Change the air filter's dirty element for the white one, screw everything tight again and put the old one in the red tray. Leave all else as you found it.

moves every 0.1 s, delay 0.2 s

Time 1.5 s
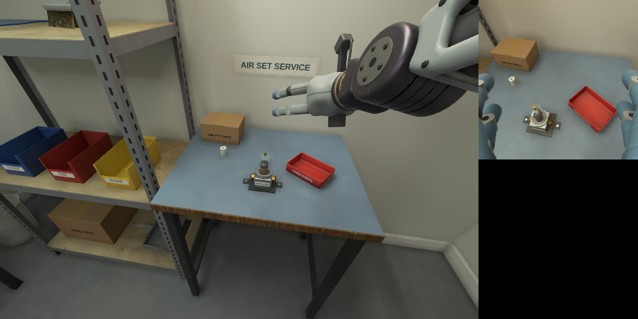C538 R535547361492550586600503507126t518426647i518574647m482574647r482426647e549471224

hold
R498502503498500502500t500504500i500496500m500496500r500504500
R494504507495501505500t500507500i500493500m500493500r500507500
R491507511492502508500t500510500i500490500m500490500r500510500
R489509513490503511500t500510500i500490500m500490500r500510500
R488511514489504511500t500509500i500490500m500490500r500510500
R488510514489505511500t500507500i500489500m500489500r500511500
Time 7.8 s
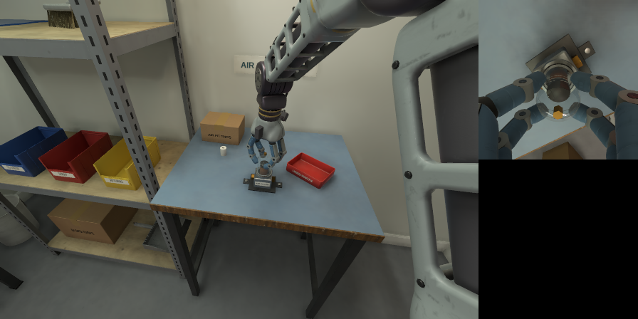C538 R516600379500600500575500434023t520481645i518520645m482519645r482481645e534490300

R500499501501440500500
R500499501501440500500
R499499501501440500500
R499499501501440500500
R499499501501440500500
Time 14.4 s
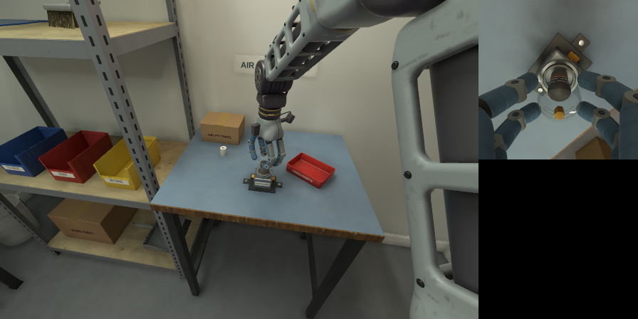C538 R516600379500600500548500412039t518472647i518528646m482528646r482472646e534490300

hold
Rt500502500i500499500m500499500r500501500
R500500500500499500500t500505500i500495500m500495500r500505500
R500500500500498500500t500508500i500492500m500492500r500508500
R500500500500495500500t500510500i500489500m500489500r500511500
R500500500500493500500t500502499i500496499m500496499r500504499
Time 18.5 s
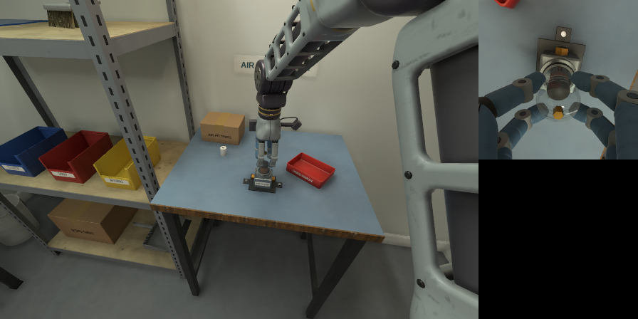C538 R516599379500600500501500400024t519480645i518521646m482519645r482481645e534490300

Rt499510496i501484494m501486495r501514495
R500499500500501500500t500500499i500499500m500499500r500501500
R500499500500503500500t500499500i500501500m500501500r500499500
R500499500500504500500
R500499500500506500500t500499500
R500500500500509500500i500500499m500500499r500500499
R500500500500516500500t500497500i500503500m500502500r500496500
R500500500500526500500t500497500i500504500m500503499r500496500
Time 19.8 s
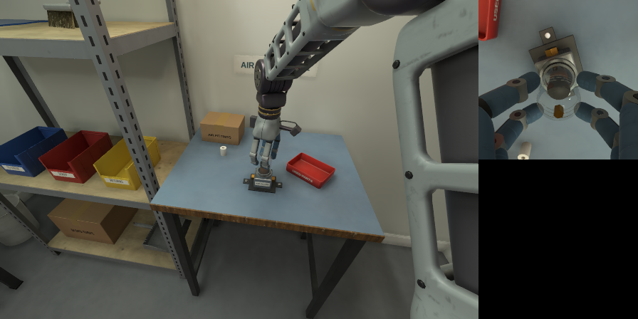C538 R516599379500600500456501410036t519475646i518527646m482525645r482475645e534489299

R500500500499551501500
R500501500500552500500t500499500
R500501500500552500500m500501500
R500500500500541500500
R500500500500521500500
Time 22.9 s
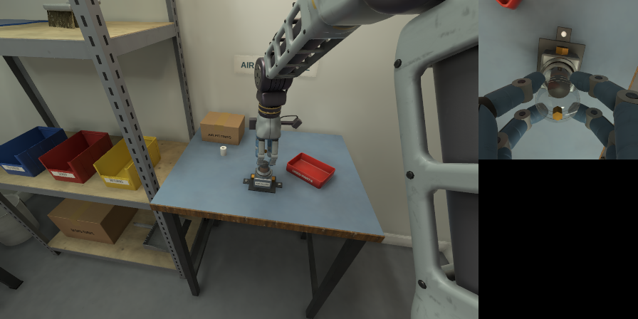C538 R516598379500600500501500400023t519480645i518519645m482518645r482481645e534489299

R500493500
R500486500500507500500
R500479500500520500500
R498471499500535500500
R495464498500548500500t499514494i501480491m501483493r501519492
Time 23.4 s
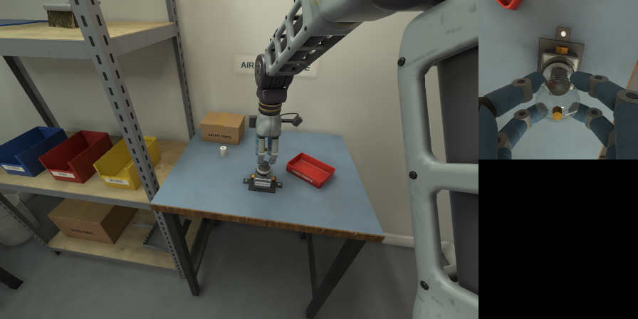C538 R516596379500600500498500400024t519479646i518520645m482519645r482480645e534489298

R487467495500554500500t499516494i501476490m501480492r501522491
R475475491500554500500t499518493i501474488m501477490r501525489
R465488487499553501500t499519492i501472487m501476489r501527488
R461495485499552501500
R461502485499552501500i501472487r501526488
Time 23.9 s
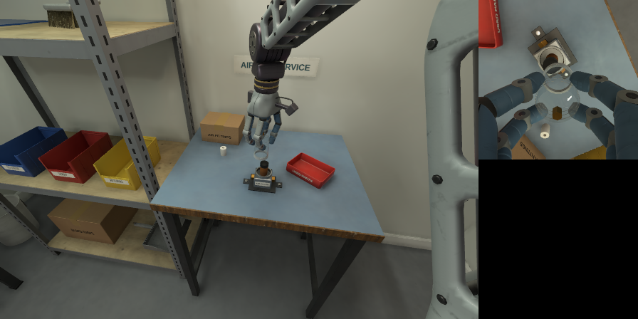C538 R512582378501600501435501424024t519480645i518519645m482518645r482480645e533485292

R461507485499551500500
R465515486499552500500
R472525489500554500500
R482534493500556501500
R491539496500558501500
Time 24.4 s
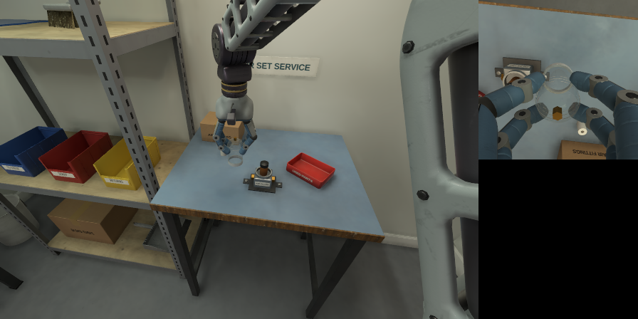C538 R492582369501600500401501513023t519480645i518519645m482518645r482481645e526485289

R497542498499559501500
R499542499500560500500
R500538501500548500500
R500529500500528500500
R501520500500511500500
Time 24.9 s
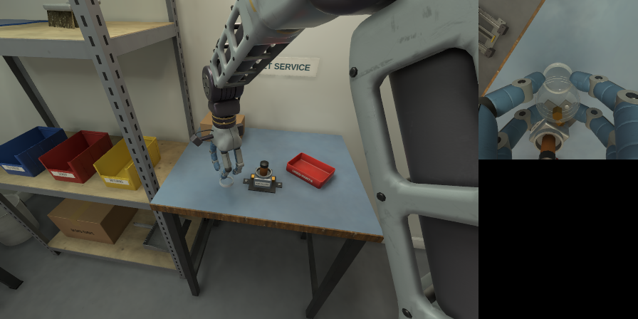C538 R486600367500600499448501586023t519480645i518519645m482518645r482481645e521490295

R500513500t499516493i501476489m501479491r501523490
R500507500t499512495i501481492m501485494r501517493
Ri501481492m501485494r501517493
Ri501481492m501485494r501517493
Ri501481492m501485494r501518493
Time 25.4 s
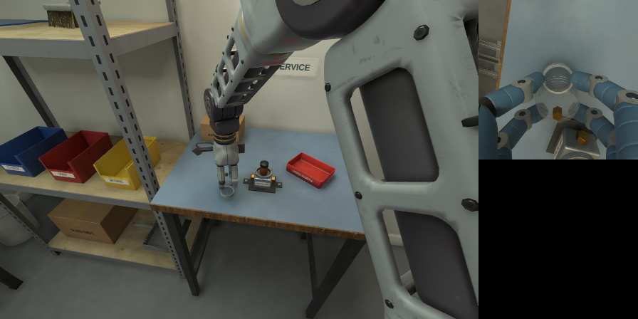C538 R486612367500600500482501598024t519480645i518519645m482519645r482481645e519493299

hold
Rt499509497i501486495m501488496r501513495
Rt500503499i500495499m500496499r500505499
Rt500499500i500500501m500501500r500499500
Ri500501500
Rt500499500
Ri500500499m500501500r500499500
Rt500497500i500502500m500503500r500497500
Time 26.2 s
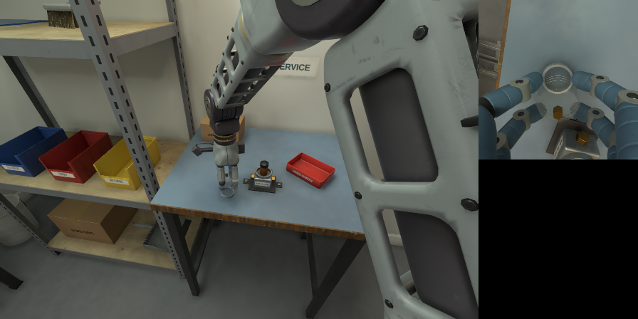C538 R487612367500600500482500598028t519478646i518522646m482521645r482479646e519493299

Rt500494500i500507500m500507500r500493500
Rt499492500i500509500m500509500r500492500
Rt499495501i500507501m500507501r500494501
R500498500t499499501i500503501m500503501r500497501
R500486500
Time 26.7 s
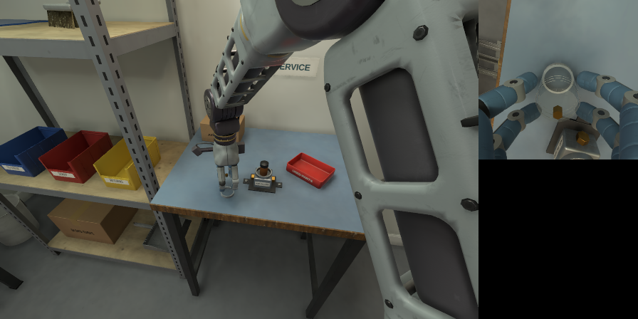C538 R487612367500600500482500598042t519471646i518528646m482528645r482472646e519493299

R501472500500503501500t500501500i500499500
R503462499500515501500
R507462498500530500500
R513469498500545500500
R519479499499554500500
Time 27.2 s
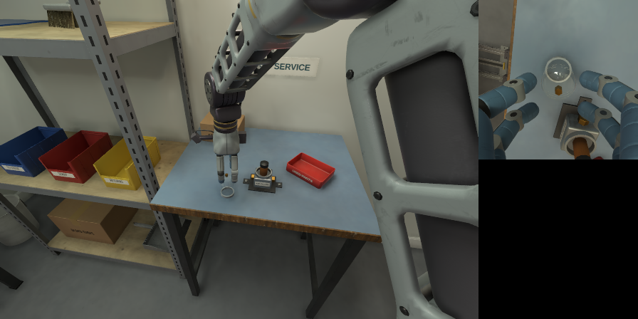C538 R487603367500600500489500599043t518471647i518530647m482529646r482470647e521490295

R522488501499559500500
R521493503499560500500
R521497504500560500500
R521499506500560500500
R520499507500560500500
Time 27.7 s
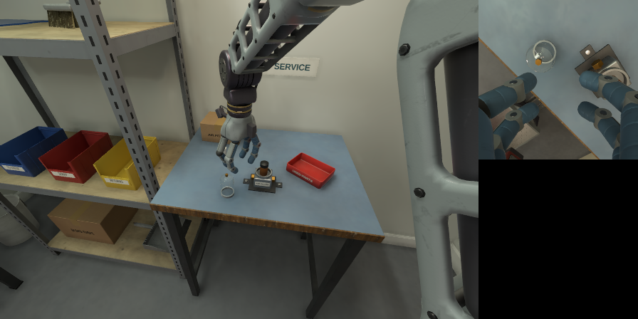C538 R497592367499600500579501561043t518471647i518530647m482529646r482470647e527485291

R519500510499560500500
R519501511499560500500
R519504513499560500500
R518510514500560500500
R515516514500557500500
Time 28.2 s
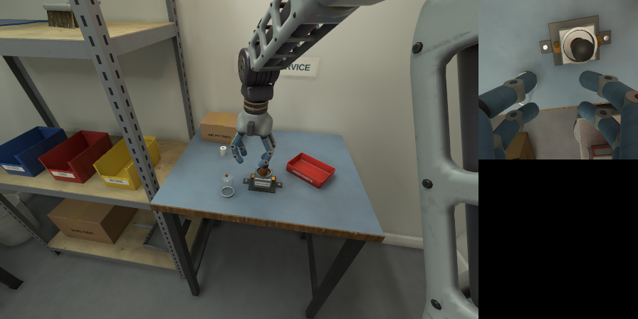C538 R506592371499600500596501473043t518471647i518530647m482529646r482470647e531485292

R509520509500542500500
R503520505500523500500
R500516501500509499500
R500510500
R500505500
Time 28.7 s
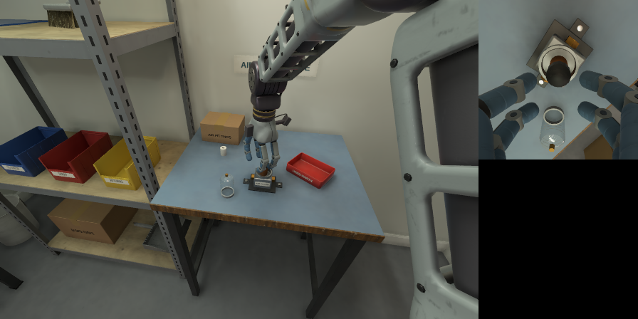C538 R512600377499600500547500412043t518471647i518530647m482529646r482470647e532489298

hold
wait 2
Rt500503500i500496500m500497500r500503500
R499500499500498501500t500507500i500493500m500494500r500507500
Rt500510500i500490500m500490500r500510500
R500500499500497500500t500511500i500489500m500489500r500512500
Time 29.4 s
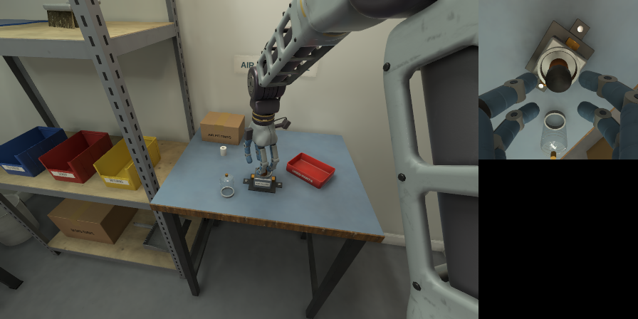C538 R512602377500600500545500411040t518472646i518528647m482528646r482471647e532490300

R501500500500496500500t500511500i500488500m500489500r500512500
R501500500500495500500t500501500i500498500m500496500r500501500
R501500499500492500500t500504498i500492497m500496498r500504498
R501501498500488500500t500509495i500485493m500491495r500509495
R502500497500479500500t500513494i500481491m500487493r500515493
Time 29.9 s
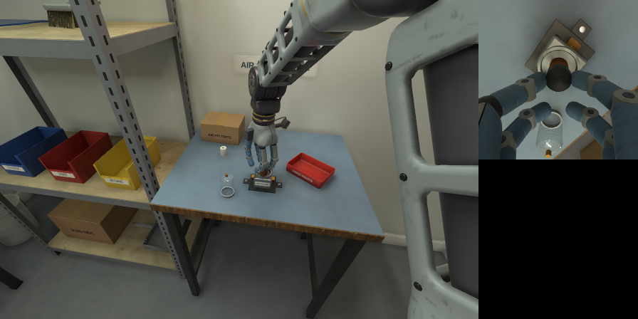C538 R512602377500600500551500414023t518481648i518520648m482516646r482483647e532490299

R503500497500469500500i500482493m500490496r500511495
R505499496500456500500t500514495i500481493m500493498r500508497
R507499496501446500500
R509499497501441500500
R510499498501440499500
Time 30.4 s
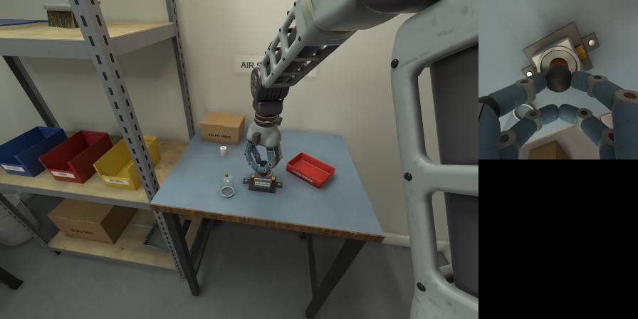C538 R513603375499600500582500443021t518482646i518519646m482506642r482494642e533489299

R510499501500440499500
R510499503500439500500
R509499505500439500500
R507499507501439500500
R506499508501439500500
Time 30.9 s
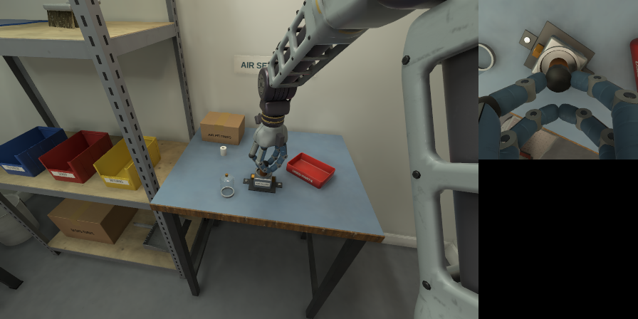C538 R518602375500600499586501551021t518482646i518519647m482506642r482494642e535488298

R504499509501440500500
R502499510500440500500
R500499510500440500500
R498499510500439500500
R495499510501439500500
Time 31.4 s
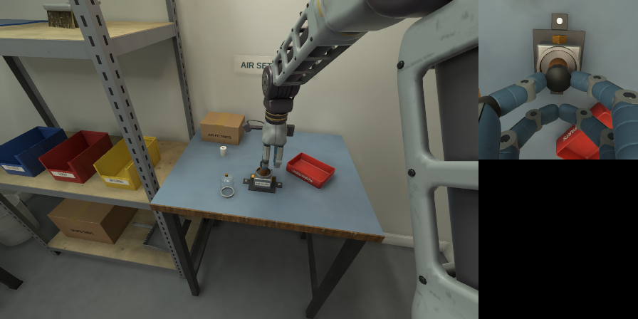C538 R521602379501600499498501600021t518482647i518519647m482506642r482494642e536490300

R493499508501439500500
R492499507500440500500
R491499505500440500500
R490499503500440500500
R489499501500439500500
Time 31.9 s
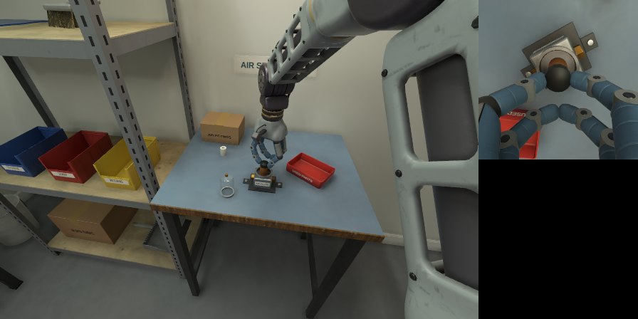C538 R518602383501600500412501548020t518482647i518518647m482506642r482494642e535492303

R489499499500439500500
R490499497500440500500
R491499495500440500500
R492499493500440500500
R493499492500439500500
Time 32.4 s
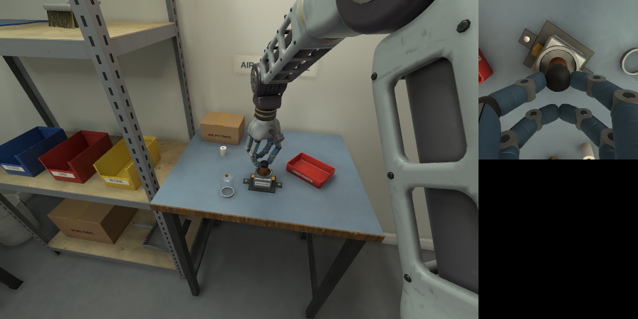C538 R514602383500600500410500457020t518482647i518518647m482506642r482494642e532493304

R496499491500439500500
R498499491500443500500
R499499494501463500500
R500500497
R500500499500497500500
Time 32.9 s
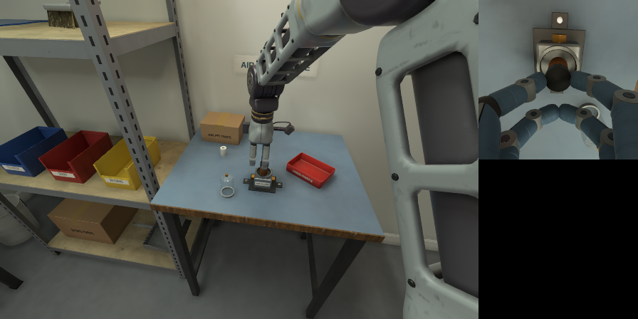C538 R511602379500600500499500400021t518482647i518519647m482506642r482494642e532491301

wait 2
R500499500
R500499500500501500500t500507498i500490497m500498499r500503499
R500499500500503500500t500501500i500499500m500499500r500501500
R500500501500506500500t500499500i500501500m500501500r500499500
R500500502500510500500
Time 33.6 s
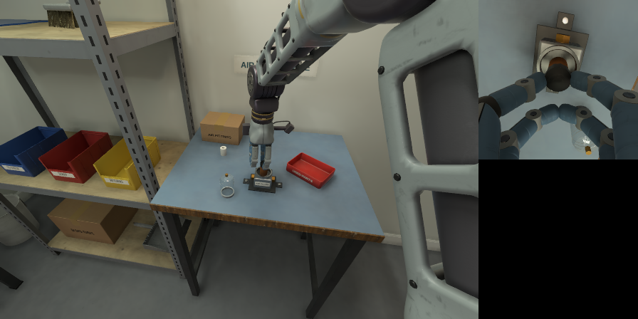C538 R511602379499600500505500400021t518482647i518519647m482506642r482494642e532491301

R501500503500517500500t500500499i500501500m500501500r500499500
R501500504500526500500t500499500m500502500r500499500
R502500506499537500500t500495499i500504499m500506500r500495500
R503500507499549500500t500494499i500506499m500512502r500488502
R505500508500557500500i500504499m500513503r500487503
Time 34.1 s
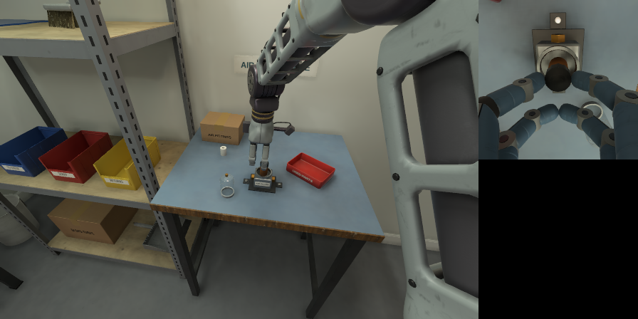C538 R511602380499600501480500402026t518480647i518521647m482508642r482492642e532491301

R507500507500560500500t500499500i500501500m500510503r500489503
R508500505500561500500m500506502r500493502
R509500503499561500500m500504501
R509500501500561500500m500502501
R510501500500561500500r500498501
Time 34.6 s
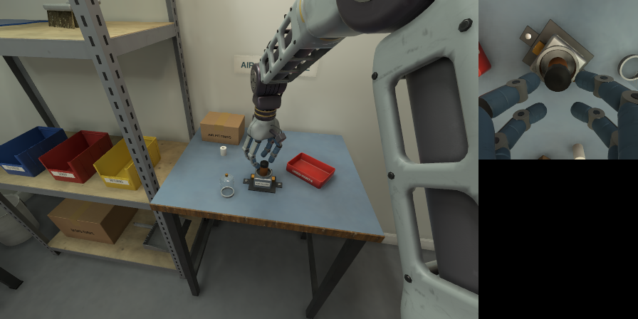C538 R514602383500600500409500459034t518475646i518525646m482522645r482478646e533493304

R509500497500561500500t500501500
R509500496500561501500
R508499493500561501500
R506500492499561501500
R504500491499561500500
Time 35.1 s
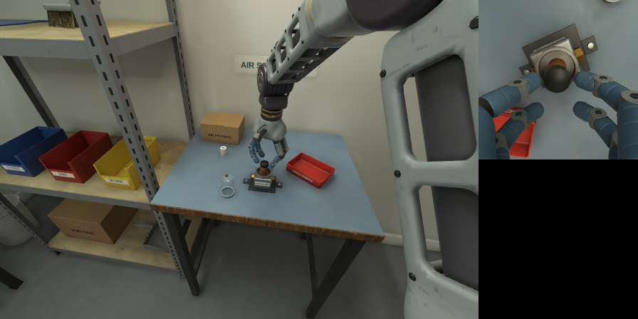C538 R518602383500600500420500559033t518476646i518525647m482524646r482475647e535492303

R502501491499561500500
R500500490500560500500
R498500490500560500500
R496499491500561500500
R494500492500561500500
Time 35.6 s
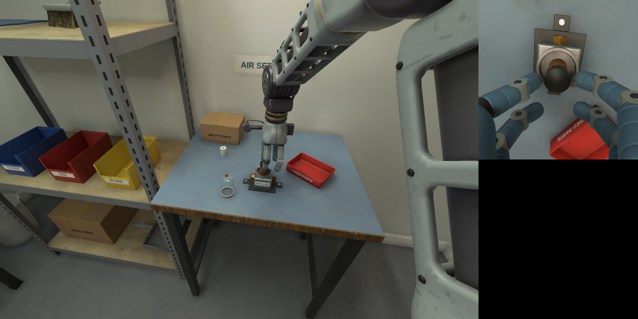C538 R520602378500600500512500599033t518476646i518525647m482524646r482475647e536490300

R493500493499561500500
R492500495499561501500
R491500498500561501500
R490500499500561500500
R490500501500561500500
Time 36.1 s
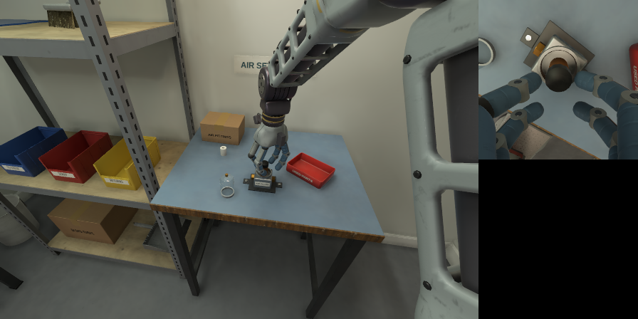C538 R518602375500600499592500538033t518476646i518525647m482524646r482475647e535488298

R490500503499561500500
R492500505500561500500
R493500507500561500500
R495500506500548500500
R497501504499526501500
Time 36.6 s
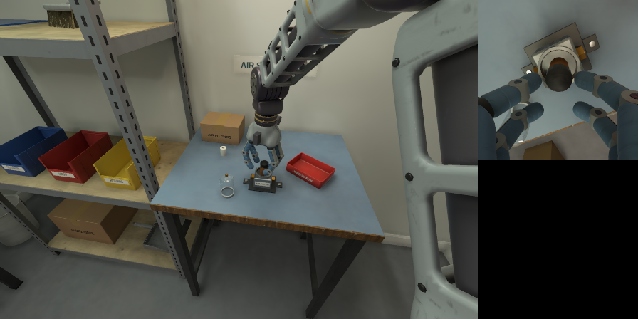C538 R513602375500600500579500438033t518476646i518525647m482524646r482475647e533489298

R500500501
R501500500500501500500
hold
hold
R500499499500498500500t500501500i500498500m500499500r500502500
